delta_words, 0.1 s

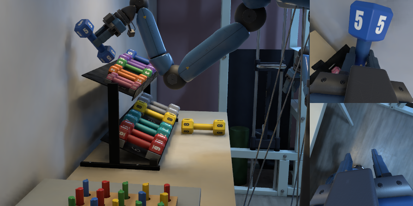R 702 373 2113, -17 88 44, 92 -1 38, 49. L -230 94 1616, -76 64 -15, -42 -30 86, 29. Base. Camera 587, 0 21 98, 100 0 0

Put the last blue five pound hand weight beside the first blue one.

R right 3 down 1 away 1 tipaway 0 L right 15 up 17 away 50 tipnear 1 cw 4 tipleft 2 close 29 B500500500
